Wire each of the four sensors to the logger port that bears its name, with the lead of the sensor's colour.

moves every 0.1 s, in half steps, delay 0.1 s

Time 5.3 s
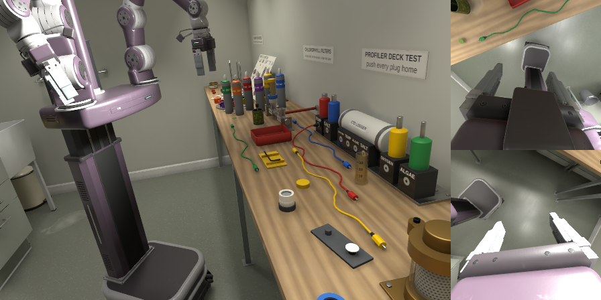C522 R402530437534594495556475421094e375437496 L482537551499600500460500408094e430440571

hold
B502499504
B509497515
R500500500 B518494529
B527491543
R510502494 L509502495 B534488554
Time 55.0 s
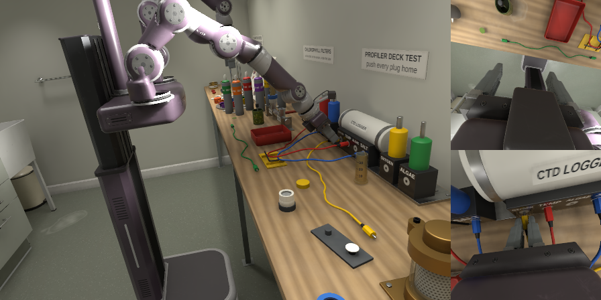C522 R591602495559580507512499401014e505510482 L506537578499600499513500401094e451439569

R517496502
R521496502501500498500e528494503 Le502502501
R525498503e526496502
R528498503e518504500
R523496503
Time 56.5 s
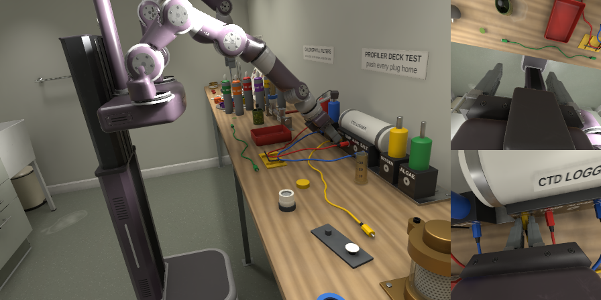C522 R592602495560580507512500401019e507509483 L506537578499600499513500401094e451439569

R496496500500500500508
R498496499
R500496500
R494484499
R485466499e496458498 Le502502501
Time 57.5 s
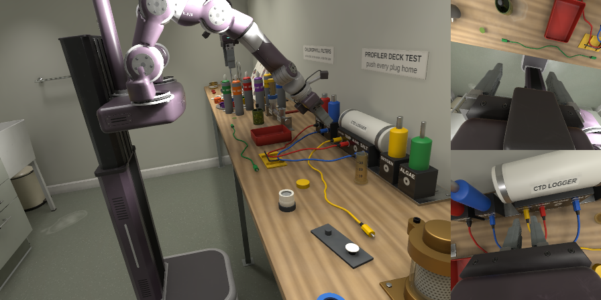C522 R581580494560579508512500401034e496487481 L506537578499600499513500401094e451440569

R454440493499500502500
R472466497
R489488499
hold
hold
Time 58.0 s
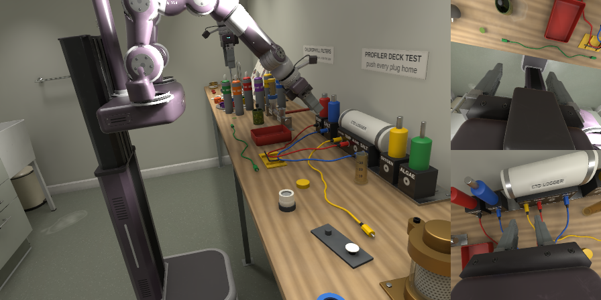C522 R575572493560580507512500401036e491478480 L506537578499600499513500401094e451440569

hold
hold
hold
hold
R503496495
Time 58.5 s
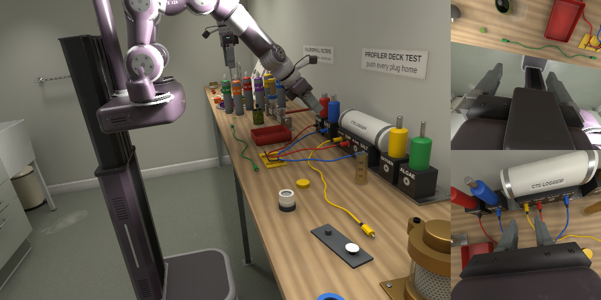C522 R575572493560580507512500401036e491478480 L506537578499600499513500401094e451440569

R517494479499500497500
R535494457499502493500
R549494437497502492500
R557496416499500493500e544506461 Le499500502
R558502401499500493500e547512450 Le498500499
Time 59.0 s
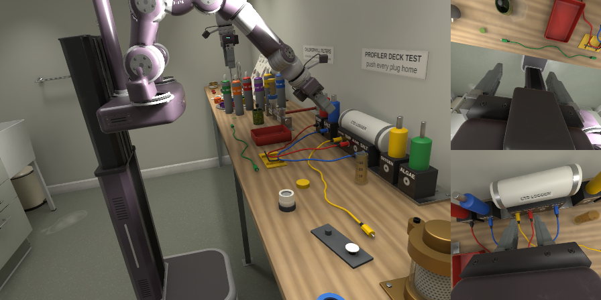C522 R587572478564577506512498401036e499479475 L506537578499600499513499401094e451440569

R549510386500500496500e548518439 Le500502500
R535518379500500500500e543520432 Le498502499
R518526382500498504500e534524430 Le498502499
R502534387501500507500e527526431 Le498502499
R489534401502500510500
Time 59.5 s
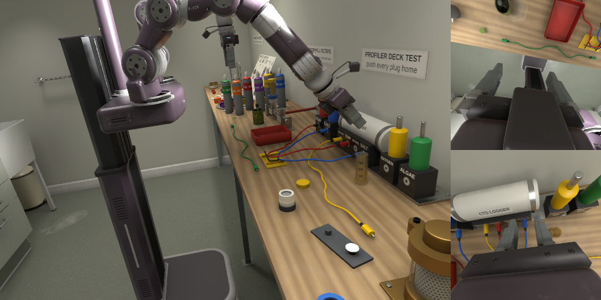C522 R593579447561579507513499401036e509484457 L506537578499600499513500401094e450441569

R481530421501500512500
R484522447 Le508494502
R489510472498502504500e499512484
Re497508496 Le503498499
R496498500
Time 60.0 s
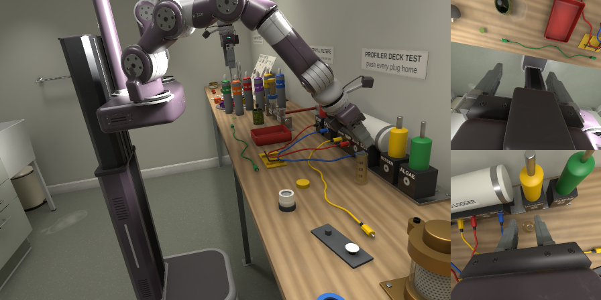C522 R590583437557582507512500401036e511487449 L506537578499600500513500401094e451440569

hold
hold
hold
hold
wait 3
R497510501
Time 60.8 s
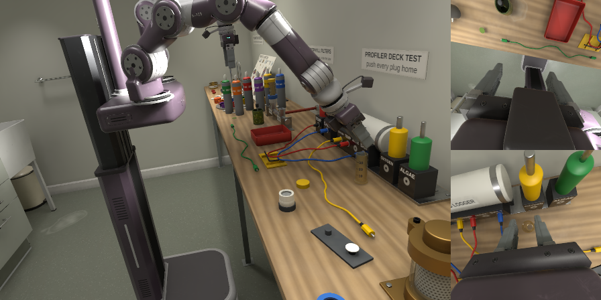C522 R590583437557582507512500401036e511487449 L506537578499600500513500401094e451440569

R497522501
R499534502
R499540502
R497542501
R498536499
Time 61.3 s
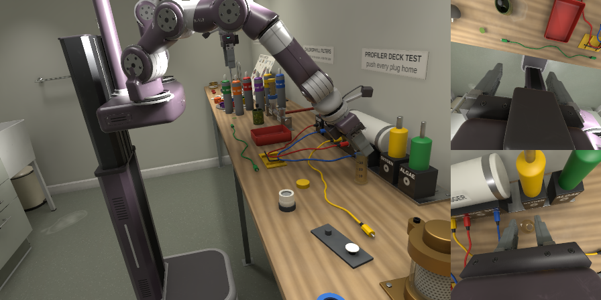C522 R590593437557582507512500401036e512495448 L506537578499600500513500401094e451440569

R498524499
R497514501
hold
R497500501
hold
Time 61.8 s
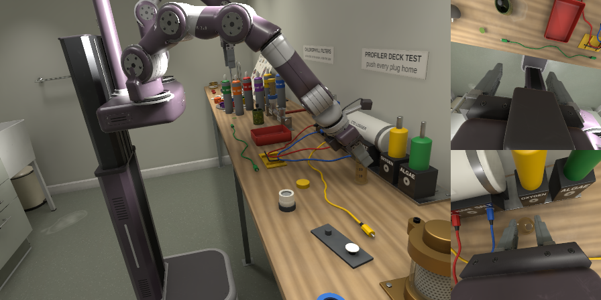C522 R590597437557582507512500401036e513499448 L506537578499600500513500401094e451440569

hold
R497498501500498500488
hold
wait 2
R499496502
R499490502
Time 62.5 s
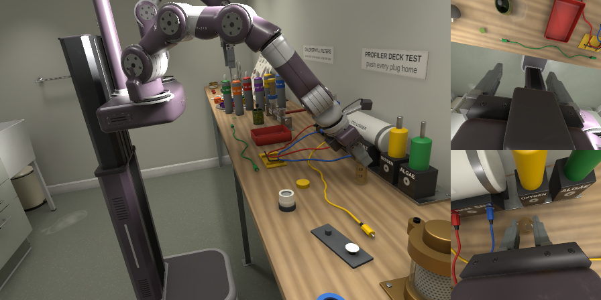C522 R590597437557582508513500401030e513499448 L506537578499600500513500401094e451440569

R497484501
hold
hold
hold
hold
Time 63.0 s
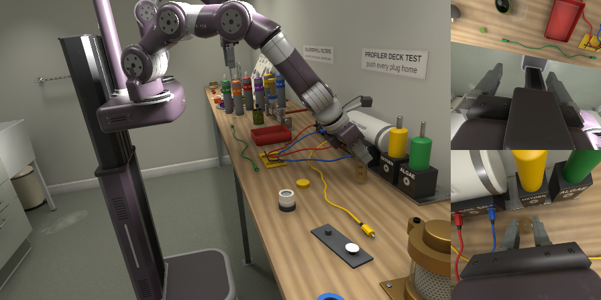C522 R590596437557582507513500401030e513498448 L506537578499600500513500401094e451440569

R498496508
R497496516
R494496526500502500500
R493496532
R494500530
R495504524
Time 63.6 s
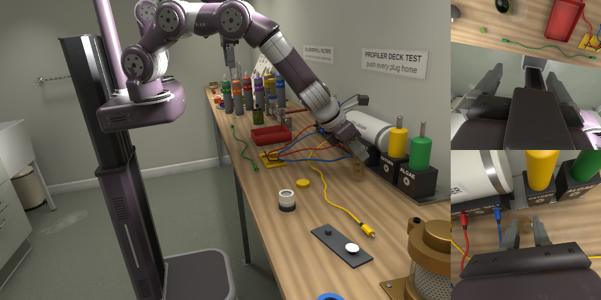C522 R590595442557582507512500401030e512497452 L506537578499600500513500401094e451440569

R496506513
R497504505501500498510
R497504501
hold
hold
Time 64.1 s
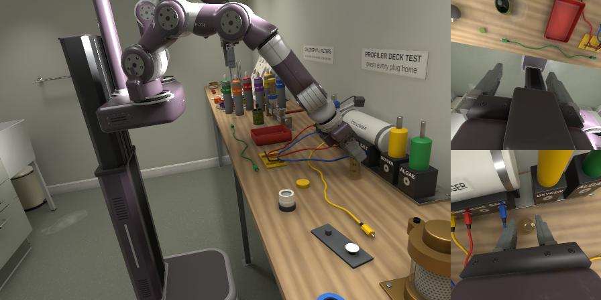C522 R589597445557582507512500401040e512498453 L506537578499600500513500401094e451440569

hold
hold
hold
R497496501
R497494501
R497490501
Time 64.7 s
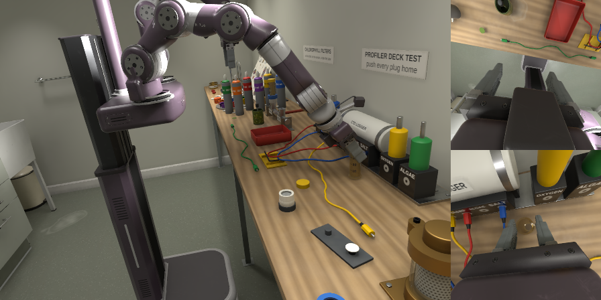C522 R589597445557582507512500401040e512498453 L506537578499600500513500401094e451440569

R497482501
R497464501
R497450501
R497442501
R497448501
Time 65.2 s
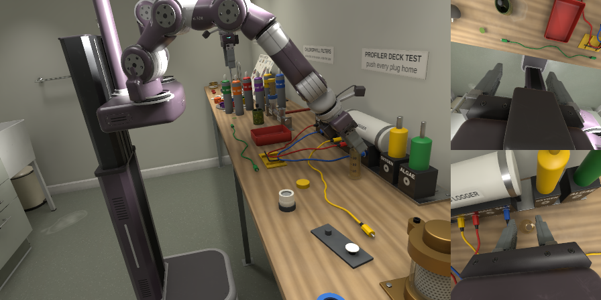C522 R589587444557582507512500401040e510489453 L506537578499600500513500401094e451440569

R497466501
hold
hold
hold
R495500491500506500496
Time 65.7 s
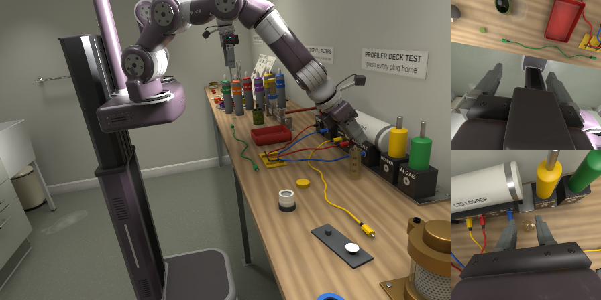C522 R589583444557582507512500401040e510486453 L506537578499600500513500401094e451440569

R493502479500514500500
R489504463500522500500
R486506455500530500500
R484508450498536499500
R484510447499538497500
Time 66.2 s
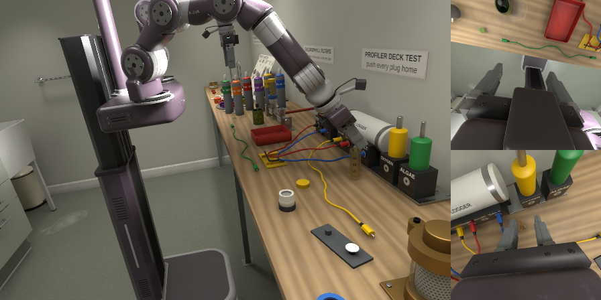C522 R587585433557582492486501401036e509487452 L506537578499600500513500401094e451440569

R483508449499538497500
R483508449498536499500
R484508450498536499500
R483510449498536499500
R483506449498538499500
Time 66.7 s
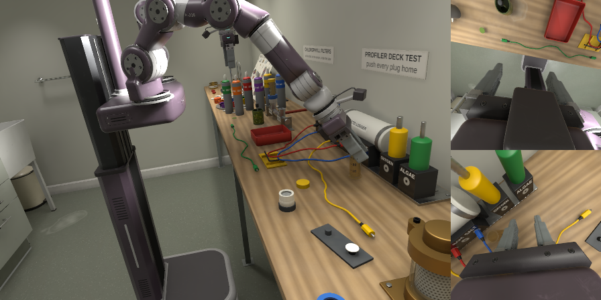C522 R582588419552581473454501411036e507491451 L506537578499600500513500401094e451440569

R483506449498538499500
R483506449498536499500
R480508450497536501500
R482508451496536498500
R482510451496536498500
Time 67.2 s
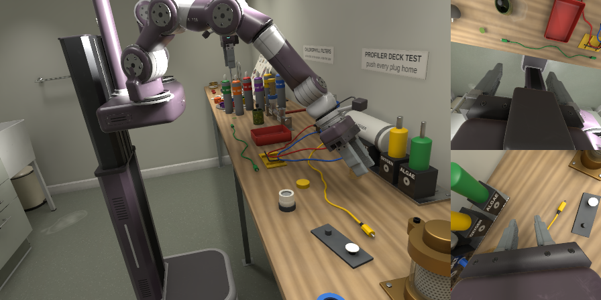C522 R579591406542580457429500430036e509495448 L506537578499600500513500401094e451440569

R482510451498538499500
R482508451498538499500
R479510452497536501500
R481512453497536501500
R480516455498536499500
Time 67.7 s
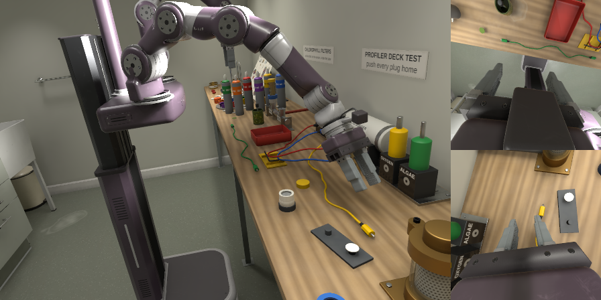C522 R573595391523580444408500461036e512502445 L506537578499600500513500401094e451440569

R480518455498536499500
R481520457498532499500
R483524463497528501500
R488524474498516499500
R492522485498506499500
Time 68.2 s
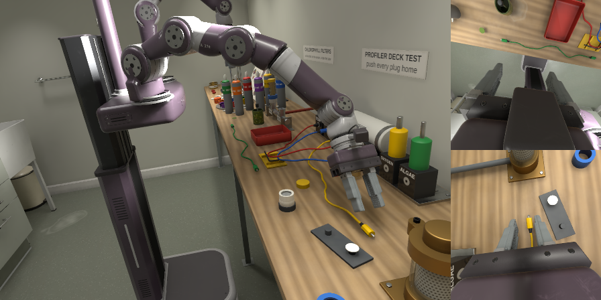C522 R570601382510579440401499484036e514514440 L506537577499600500513500401094e451440569

R495512493
hold
hold
hold
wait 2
R497508505
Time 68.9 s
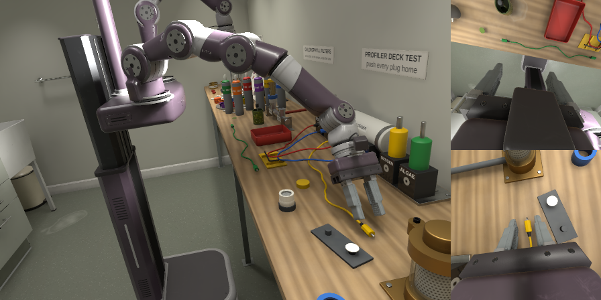C522 R569603381509579439401499484036e514516440 L506537577499600500513500401094e451440569

R496520509
R496530507
R497532505499500497500
R498524504
R497514501
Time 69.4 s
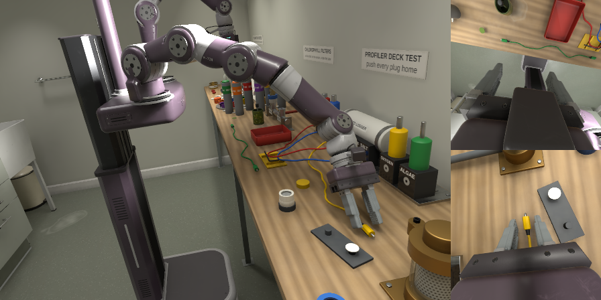C522 R569611382510578439401500484036e514522441 L506537577499600500513500401094e451440569

hold
hold
R499496502
R498498504500500500464
hold
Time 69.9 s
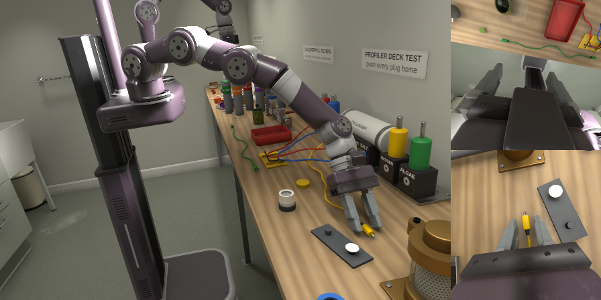C522 R569612382510579439401500484031e514523441 L506537577499600500513500401094e451440569

hold
R497496501
R497494501
R497482501
R497470501
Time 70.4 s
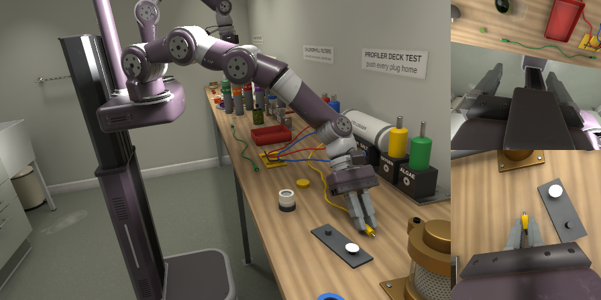C522 R569610382510578439401500484014e514522441 L506537577499600500513500401094e451440569

R497458501
R497452501
R499458502
R496472503
R497486501
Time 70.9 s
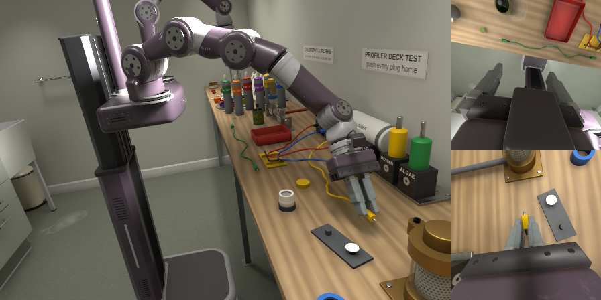C522 R569601382510579439401500484014e514513441 L506537578499600500513500401094e451440569

R497494501
hold
hold
R505488507500494500500
R511478514500486500500
R516468521500476500500
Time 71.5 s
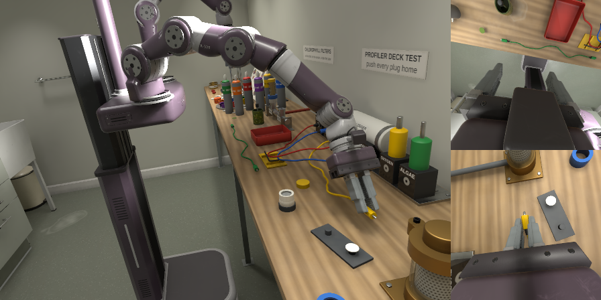C522 R570599383512579439402500481014e513510441 L506537577499600500513500401094e451440569

R520462528500466500500
R522460533500462500500
R521462535500462500500
R518462536502464501500
R515462538503462499500
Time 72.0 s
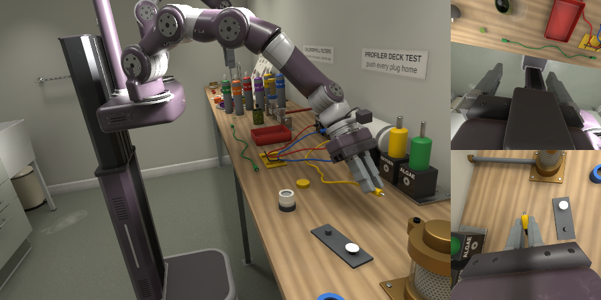C522 R577589392532578447414499449014e510498444 L506537578499600500513500401094e451440569

R511464541501462498500
R507468546500462500500
R501472547502462501500
R496476549502462501500
R494484553500462500500
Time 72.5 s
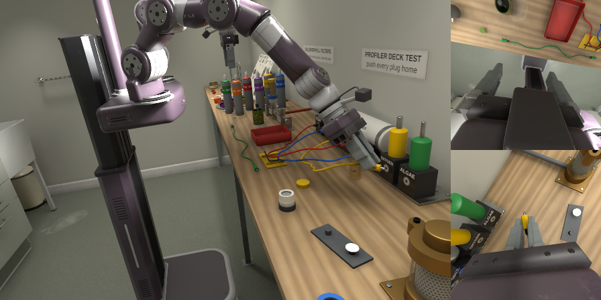C522 R579582402547579460435500424014e505487446 L506537578499600500513500401094e451440569

R496494554500462500500
R503506553502462501500
R509516549503462499500
R515526546501462498500
R518530540500462500500
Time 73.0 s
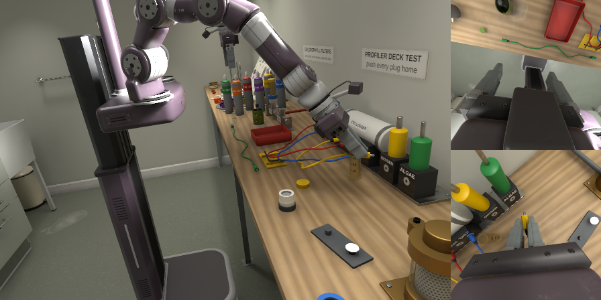C522 R581584417559579481469500405014e501490448 L506537578499600500513500401094e451440569

R520532537500462500500
R522532533501462498500
R523534531501462498500
R523536531501464498500
R525542530501472498500
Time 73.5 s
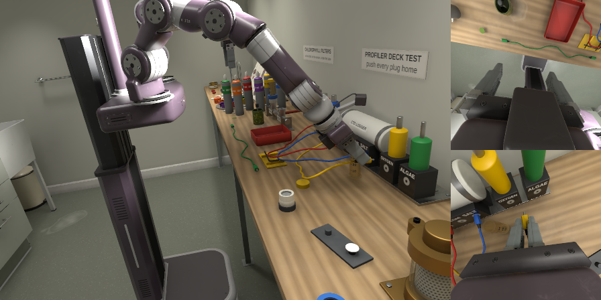C522 R586592425562579500500500400014e506499445 L506537578499600500513500401094e451440569

R529546528500480500500
R525538521500490500500
R515524514
R505508507
hold
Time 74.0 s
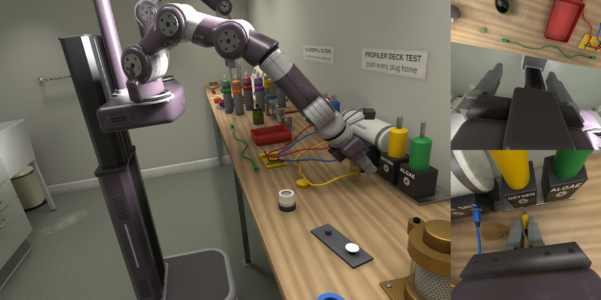C522 R592603431561579508513500401014e510509445 L506537578499600500513500401094e451440569

hold
hold
hold
R507498499
R516496499499500502500
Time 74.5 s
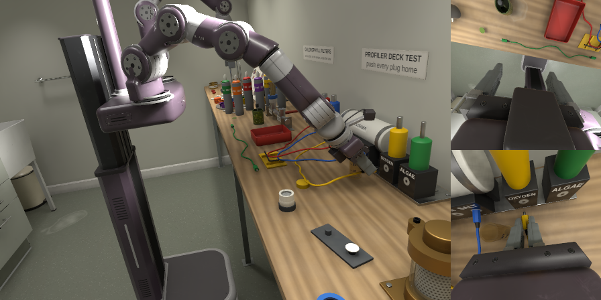C522 R592602431561579508513500401014e511509445 L506537578499600500513500401094e451440569

R519496503
R516498503
R514496503
R513496502
R512498504
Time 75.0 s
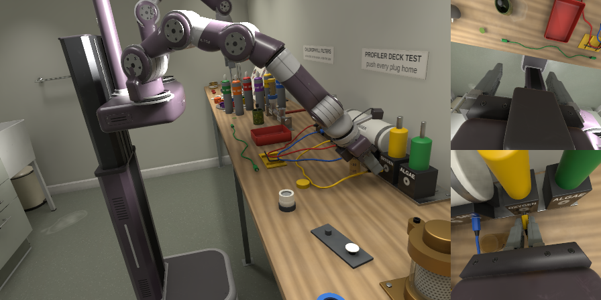C522 R598602431560579508513500401014e514510445 L506537578499600500513500401094e451440569

R512498504
R516498503
R521498503
R525498503
R528498503
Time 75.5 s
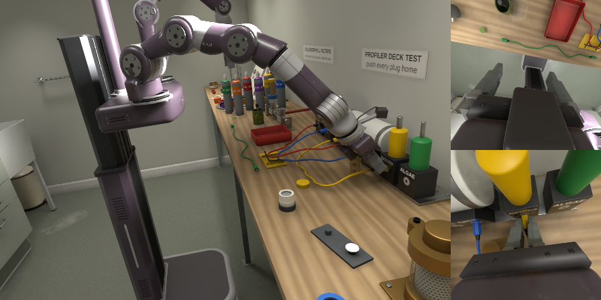C522 R600602432559580508513500401014e516512446 L505537577499600500513500401094e451440569

R523498503
hold
R515496501
R508496502
R502494501
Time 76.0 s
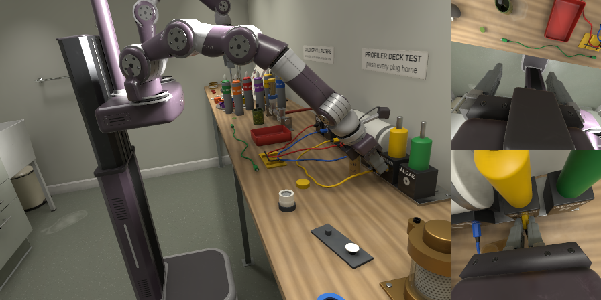C522 R600602432559580507512500401014e516511446 L506537577499600500513500401094e451440569

R497494501
R497494501
R495494502
hold
hold
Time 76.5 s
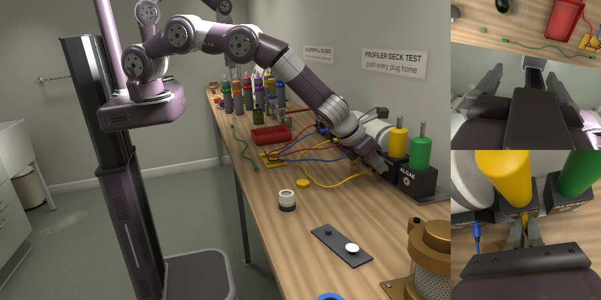C522 R600602432560580507512500401014e515511446 L506537578499600500513500401094e451440569

R497494501500500500510
R497494501500500500508
R499496502
R499496502
R495482502
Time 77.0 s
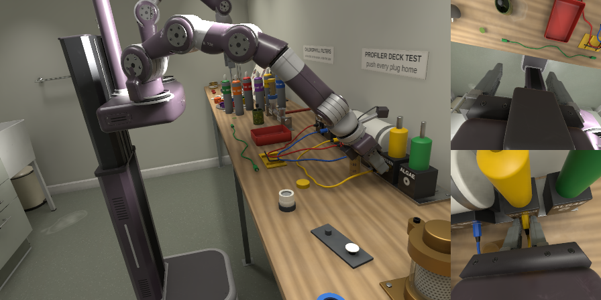C522 R600602432560580507512500401022e516511446 L506537578499600500513500401094e451440569

R488462501
R471436504500506500500
R456420512500516500500
R446428520500526500500
R439446528500534500514
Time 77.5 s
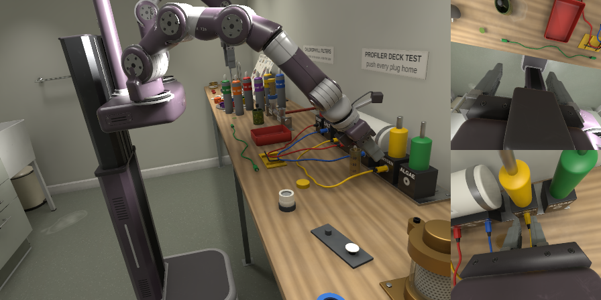C522 R594588433561579502504500400022e509493450 L506537577499600500513500401094e451440569

R435464533500538500500
R430478537500538500500
R427488540499538502500
R426492542499538502500
R426496542500538500500
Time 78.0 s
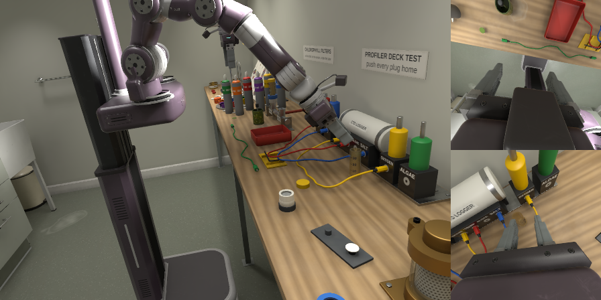C522 R574580443558579480467500406036e492486464 L506537578499600500513500401094e451440569

R427500540500540500500
R427502540499540502500e471484541 Le500502500
R428500542499538502500e485476539 Le500504500
R428500542500538500500e492474539 Le498504499
R428500542500540500500e497474538 Le498504499
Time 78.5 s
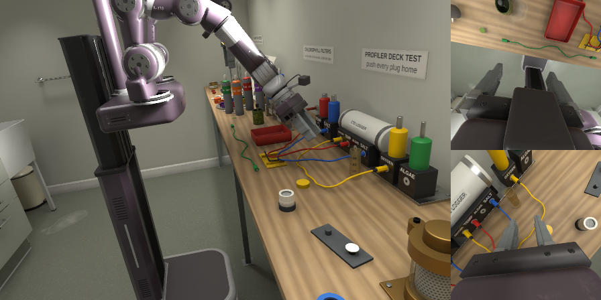C522 R557580453549578462439500421036e483482475 L506537578499600500513500401094e451440569

R426500542500540500500
R426500542499538502500
R426504542499538502500
R426510542500540500500
R429520541500540500500
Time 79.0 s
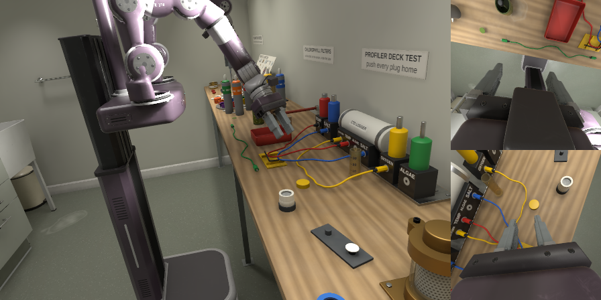C522 R536582466532578446413501450036e480480485 L506537578499600500513500401094e451441569

R431528540499538502500
R435538537499538502500
R440550531499538502500
R452562525500532500500
R463568520500522500500
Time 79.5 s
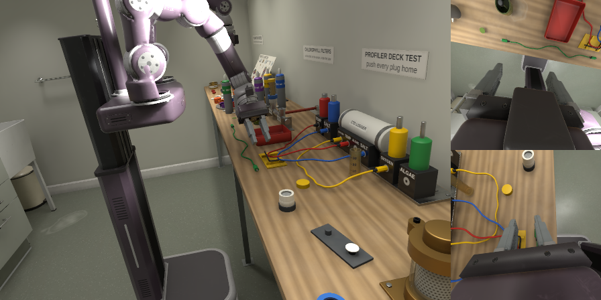C522 R521593475512577438402500481036e484489495 L506537578499600500513500401094e451441569

R477556511502512501500
R487536505502504501500
R493516501
hold
hold
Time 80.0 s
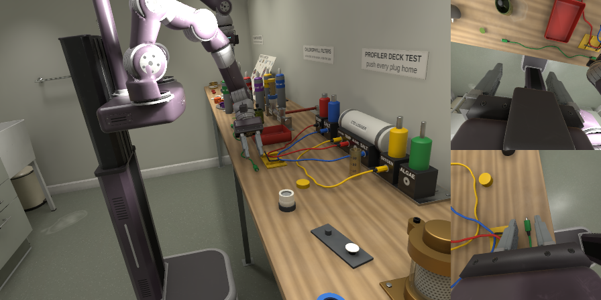C522 R517602477508578438401500487036e486496498 L506537578499600499513500401094e451441569

hold
hold
hold
R500512500
R499526502
R499536502
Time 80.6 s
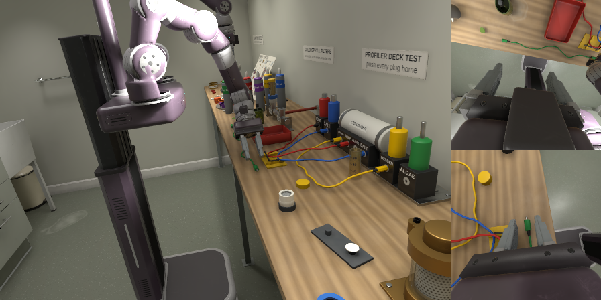C522 R518606477508578438401500487036e487498498 L506537578499600499513500401094e451441569

R499538502
R498530499501500498500
R498518499
R498508499
hold
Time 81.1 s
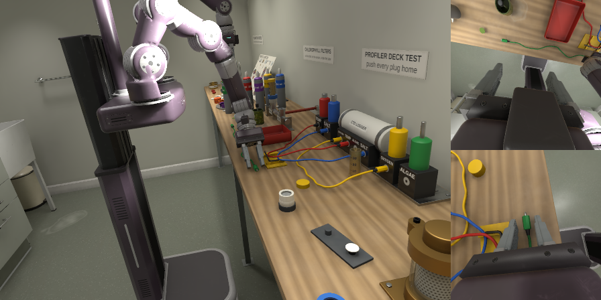C522 R518612477509578438401500487036e488504499 L506537578499600499513500401094e451441569

hold
R498498499500500500464
hold
hold
hold
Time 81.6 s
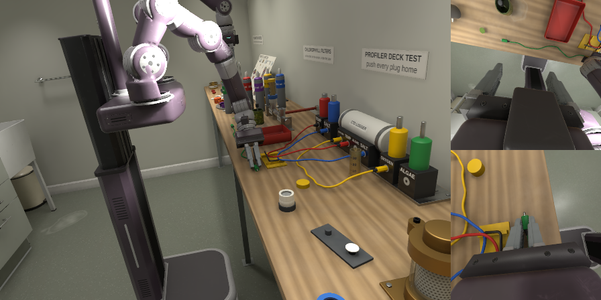C522 R518612477509578438401500487014e488504499 L506537578499600499513500401094e451441569

R498496499
R498484499
R498472499
R498460499
R496454498
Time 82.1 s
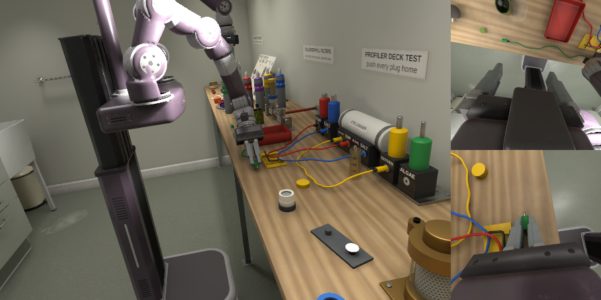C522 R518607478509578438401501486014e487499498 L506537578499600499513500401094e451441569

R498460499
R498474499
R498486499
hold
hold
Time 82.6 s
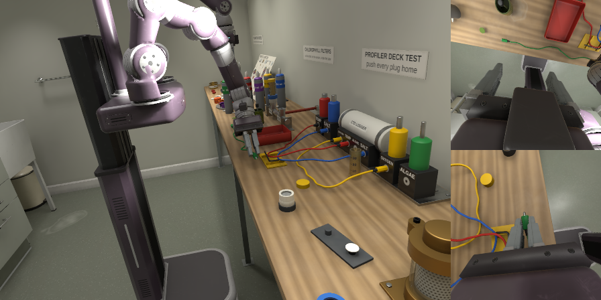C522 R518601478509578438401500487014e486494498 L506537578499600499513500401094e451441569

hold
hold
hold
R499500497
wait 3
R506492483500496500500
R518486464500490500500
